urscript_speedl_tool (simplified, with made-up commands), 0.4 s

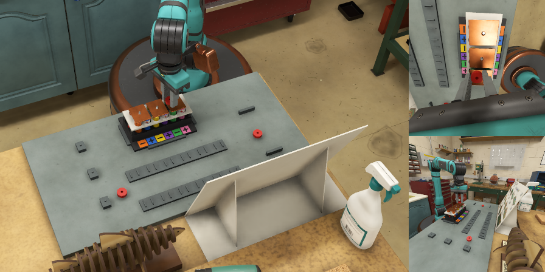R -34 1285 1199, 1 100 -1, -65 1 76, 25. Base. Camera 1411, 4 77 64, 100 -5 0

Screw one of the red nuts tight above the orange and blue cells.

speedl(in_tool([0.129, 0.078, 0.015, -0.01, -0.01, -0.74]), a=5)
rq_move(255)
set_base([0.000, 0.000, 0.000])
